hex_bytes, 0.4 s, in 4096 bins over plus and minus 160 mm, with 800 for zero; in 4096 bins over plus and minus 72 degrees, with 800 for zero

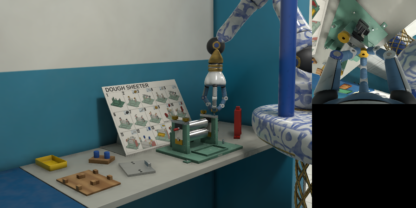R 233 241 1426, -4 99 -11, 77 -4 -63, 18, tips 0 -18 146, 15 7 145, -15 8 146. Base. Camera 407, 0 15 99, 100 3 0

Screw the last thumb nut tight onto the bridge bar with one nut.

80E7FB86E7FA7F1800FAA80080D7F38008008008187F97ED800800800
